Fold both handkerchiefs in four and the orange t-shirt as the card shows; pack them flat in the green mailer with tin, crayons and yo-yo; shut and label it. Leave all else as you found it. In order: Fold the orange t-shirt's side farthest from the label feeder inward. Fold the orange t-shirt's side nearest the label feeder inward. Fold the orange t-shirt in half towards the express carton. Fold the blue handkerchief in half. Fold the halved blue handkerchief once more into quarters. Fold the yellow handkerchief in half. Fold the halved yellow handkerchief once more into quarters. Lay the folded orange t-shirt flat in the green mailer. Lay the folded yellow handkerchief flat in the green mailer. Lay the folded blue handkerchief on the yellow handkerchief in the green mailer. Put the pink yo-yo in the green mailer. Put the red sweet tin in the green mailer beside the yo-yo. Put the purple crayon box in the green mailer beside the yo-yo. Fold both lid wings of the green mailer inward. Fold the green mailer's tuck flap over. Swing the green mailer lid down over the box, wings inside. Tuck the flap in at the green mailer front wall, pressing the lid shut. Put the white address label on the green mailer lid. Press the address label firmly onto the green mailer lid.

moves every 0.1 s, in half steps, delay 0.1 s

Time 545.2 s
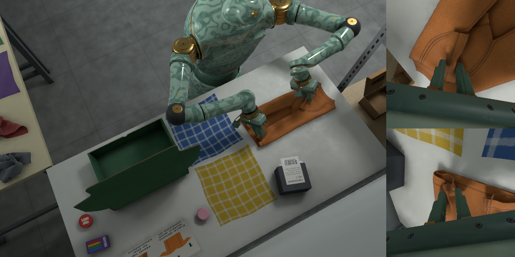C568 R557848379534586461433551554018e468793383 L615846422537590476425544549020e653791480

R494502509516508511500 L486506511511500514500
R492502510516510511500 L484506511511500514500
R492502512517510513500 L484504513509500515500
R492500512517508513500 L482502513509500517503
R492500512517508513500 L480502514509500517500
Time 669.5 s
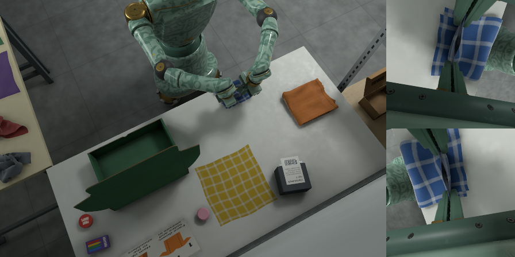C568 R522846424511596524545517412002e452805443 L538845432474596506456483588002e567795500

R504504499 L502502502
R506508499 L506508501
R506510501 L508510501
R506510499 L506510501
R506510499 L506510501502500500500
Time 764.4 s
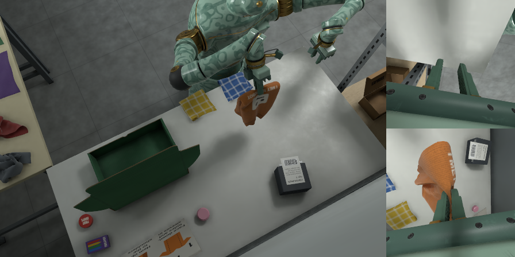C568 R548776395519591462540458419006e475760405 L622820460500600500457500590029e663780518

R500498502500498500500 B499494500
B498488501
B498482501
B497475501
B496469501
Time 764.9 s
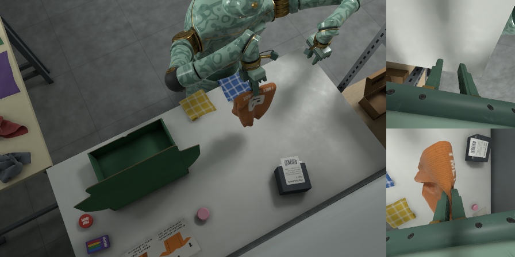C568 R542776393519591462541458419006e470760403 L616820458500600500457500590029e659780517

B496464501
R496498501 B495459502
B494454502
B494450502
B494446502
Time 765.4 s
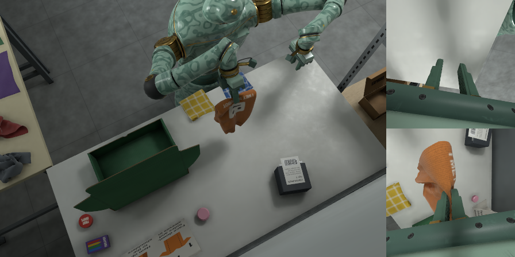C568 R522776386520591463542458419006e451760396 L596820451500600500456500590029e639780511

B493442502
B493439503
B493437503
B492436502
B492435502
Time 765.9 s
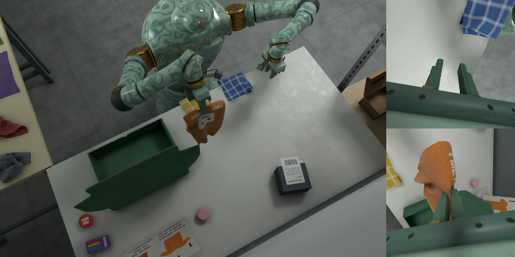C568 R492776375520591463542458420006e422760384 L565820441500600500455500589029e609780501

B492434503
B492434503
B492434503
B492436503
B493438502
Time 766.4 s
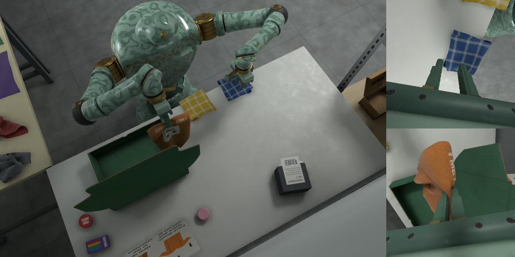C568 R459776362520591463543458420006e389760371 L531820429500600500454500589029e575780490

B493441502
B493444502
B494448502
B494452502
B495456502
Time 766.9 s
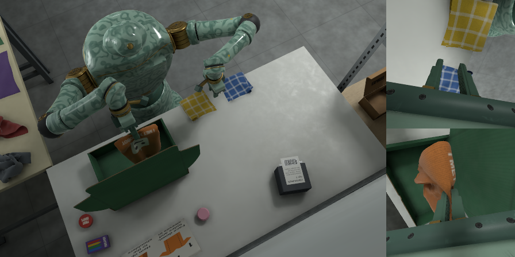C568 R430776351521591463544458421006e360760359 L503820419500600500453500589029e545780479

B495461502
B496467501
B497473501
B498479501
B498485501
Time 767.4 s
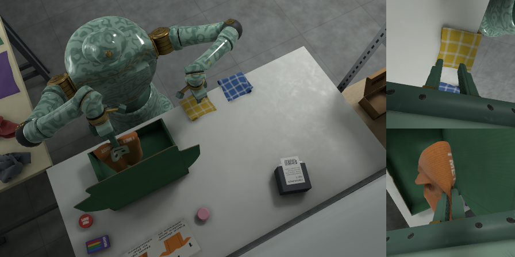C568 R414776344521591463544458421006e341760351 L485820412500600500453500588029e526780473

B499491500
hold
hold
hold
hold
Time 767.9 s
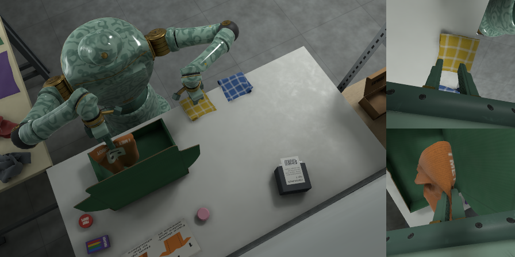C568 R411776343521591463544458421006e337760350 L483820411500600500453500588029e522780471

hold
hold
hold
hold
hold
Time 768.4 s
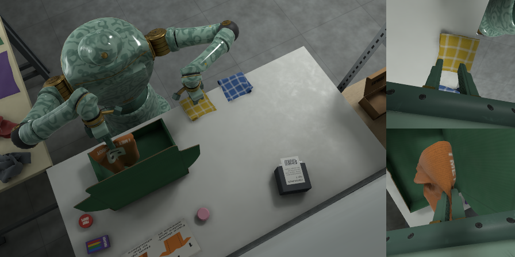C568 R411776343521591463544458421006e338760350 L483820411500600500453500588029e522780471

hold
hold
hold
hold
hold
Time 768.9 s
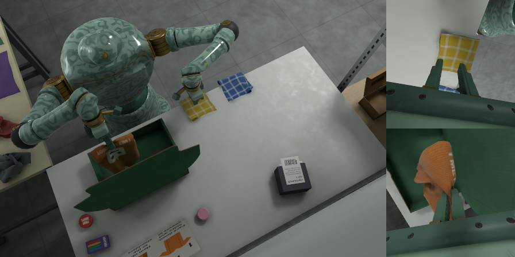C568 R411776343521591463544458421006e338760350 L483820411500600500453500588029e522780471

hold
hold
hold
hold
hold
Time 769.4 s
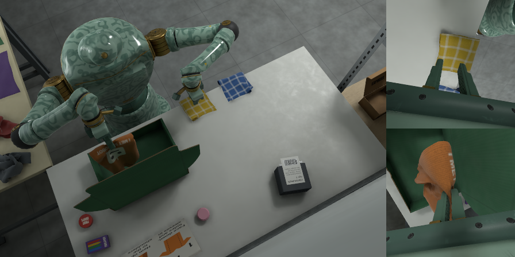C568 R411776343521591463544458421006e338760350 L483820411500600500453500588029e522780471

hold
hold
hold
hold
hold
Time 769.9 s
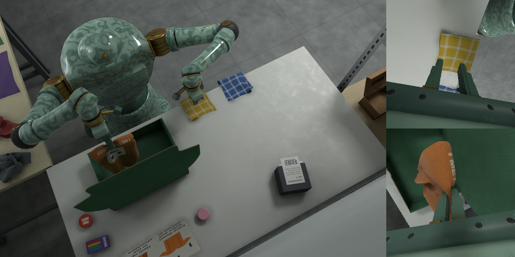C568 R411776343521591463544458421006e338760350 L483820411500600500453500588029e522780471

hold
R504506477493502495500e497510494
R510514453484502493500e494520489
R513520447482502491500e499534482
R513520451482504491500
R512522455482504491500
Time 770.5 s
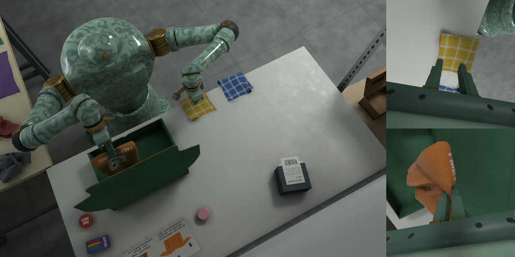C568 R413779335524586455541449424006e337764347 L483820411500600500453500588029e522780471

R510522457482502491500
R511526459482502489500
R511528461482500491500
R512532463482500491500
R510534466482500491500
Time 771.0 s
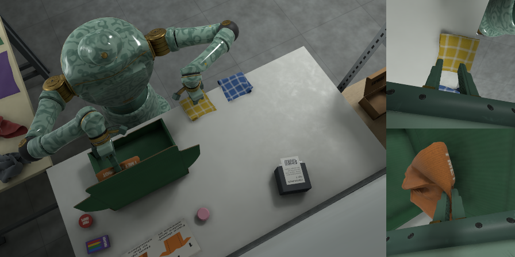C568 R416787323530575441534434433006e337777342 L483820411500600500453500588029e522780471

R507532472482500491500
R507530480484500493500
R504530491491500496500
R501530496
R500528500
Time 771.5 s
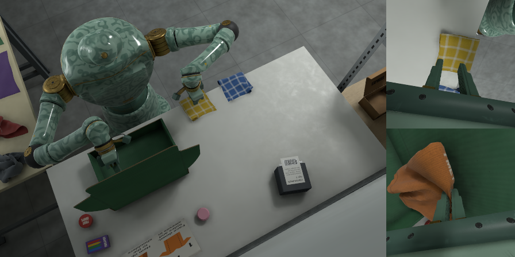C568 R419796316534565432529424442006e336789340 L483820411500600500453500588029e522780471

R500524500
R500514500
hold
hold
hold
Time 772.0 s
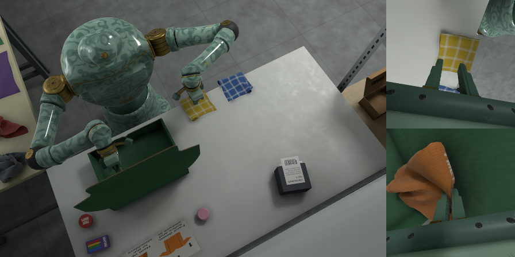C568 R419802316534565432529424443006e335793339 L483820411500600500453500588029e522780471

hold
hold
hold
hold
hold
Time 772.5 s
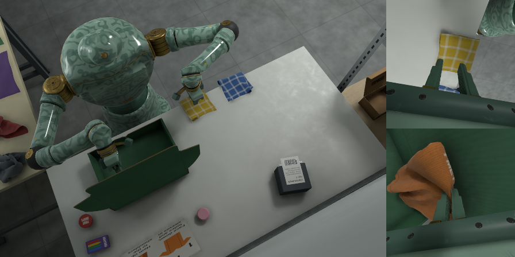C568 R419801316534565432529424442006e335793339 L483820411500600500453500588029e522780471

hold
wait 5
Re494492501
Re485466505
Re479442510
Re480436514
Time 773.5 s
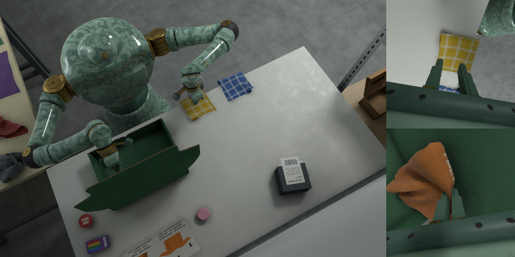C568 R419802316534564432529424443006e334789340 L483820411500600500453500588029e522780471

Re481440516
Re481436520
R498496502498498500500e484438523
R497494505500500500500e492446522
R494486513510504500500e498452521
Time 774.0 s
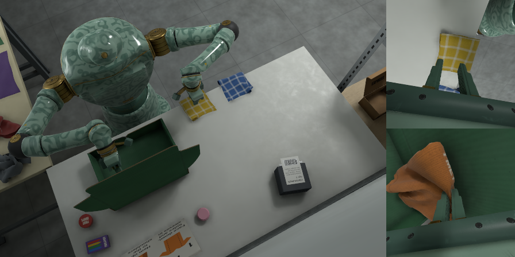C568 R419801316535564431529423443006e329772345 L483820411500600500453500588029e522780471

R491478520518508499500e503466516
R490472524520510498500
R488474525520510500500
R490476524520510500500
R490480522520510500500
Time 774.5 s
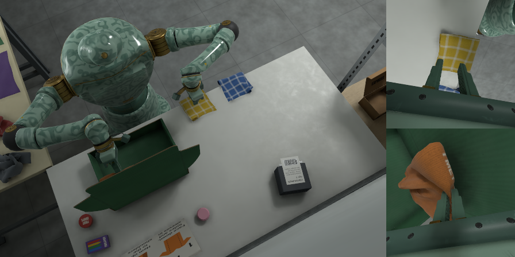C568 R416796322530575441524434429006e329763349 L483820411500600500453500588029e522780471

R491484518520510500500
R491488516520512498500
R491490516518518497500
R491492516518526497500
R490492514520528496500
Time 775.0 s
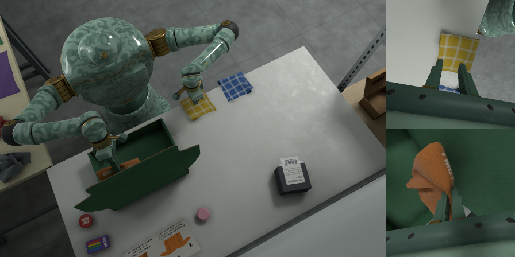C568 R414792326523585452512448415006e330757352 L483820411500600500453500588029e522780471

R490492512519528494500
R490494512517528495500
R490494512517528495500
R490494510519528494500e507492505
R490496510520528496500e508500499
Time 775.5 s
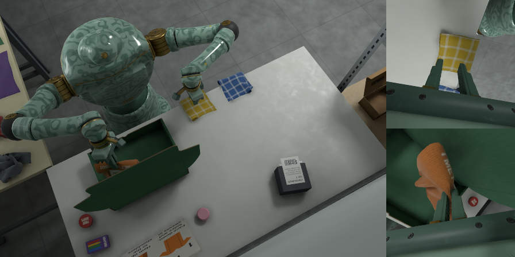C568 R412791329515591463486464408006e332752355 L483820411500600500453500588029e522780471

R491498508520528496500e506498501
R491496506517528495500e504502499
R491496504517526495500e505506495
R492498501517526495500e503506495
R492500501516528497500
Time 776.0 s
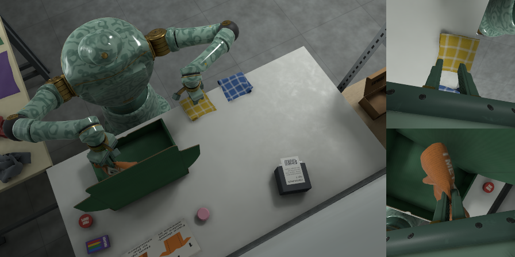C568 R409790331511596476461482410006e334753355 L483820411500600500453500588029e522780471

R490502500512526500500
R489502498511526502500e506504497
R487502496511526502500
R484504493511526502500
R483506495510526500500
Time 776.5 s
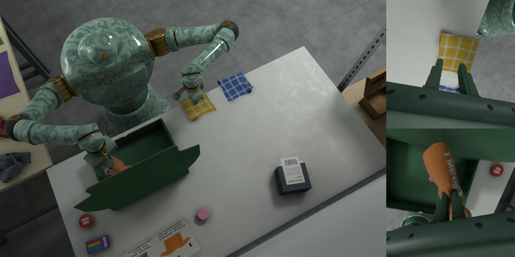C568 R406791330505599485439492421006e335753355 L483820411500600500453500588029e522780471

R483506495510524500500e499504496
R482508493511524502500e501512492
R484510493511526502500e499506496
R485510495510526500500e499510492
R485508495508526501500e495540474
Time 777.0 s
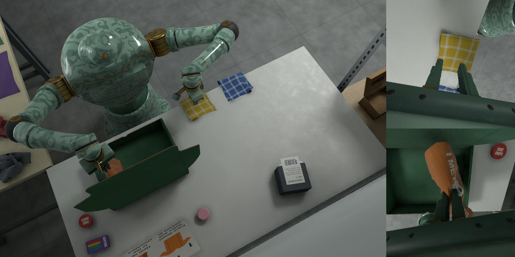C568 R402794328501600495422498437006e335754354 L483820411500600500453500588029e522780471

R486512492508524501500e499560464
R486514490506516501500e494534481
R487512494502510502500e486500503
R488508500500506500500
R487514498500506500500
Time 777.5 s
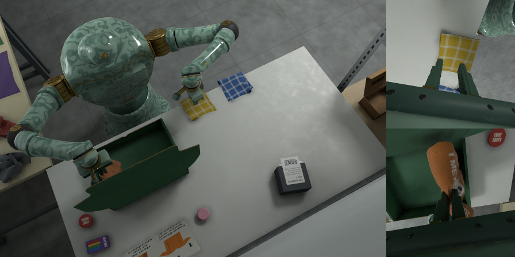C568 R398797326500600500413500451006e333761349 L483820411500600500453500588029e522780471

R489518494500506500500
R489516496500506500500
R494508499
hold
hold
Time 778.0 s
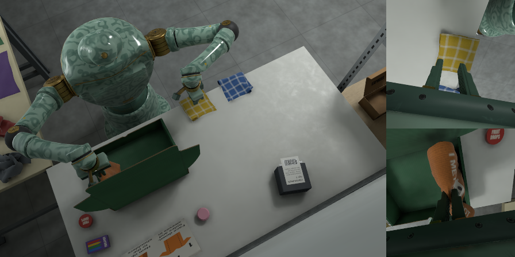C568 R396801325500600500411500454006e330763349 L483820411500600500453500588029e522780471

hold
hold
hold
hold
hold
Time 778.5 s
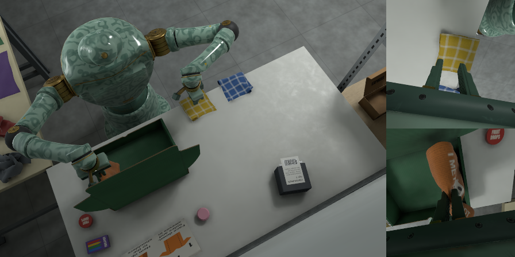C568 R396801325500600500411500454006e330763349 L483820411500600500453500588029e522780471

hold
hold
hold
hold
hold
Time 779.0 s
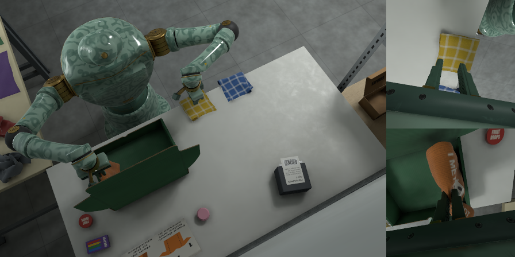C568 R396801325500600500411500454006e330763349 L483820411500600500453500588029e522780471

hold
hold
hold
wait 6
R487500496
R476500492498500502500
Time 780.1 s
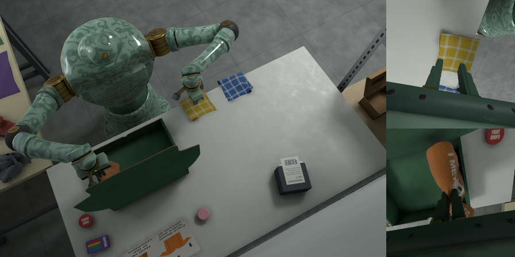C568 R396801325500600500411500454006e330763349 L483820411500600500453500588029e522780471

R474502493497500505500
R480504493497500505500
R487506496499500504500
R491508498499500504500
R498512500
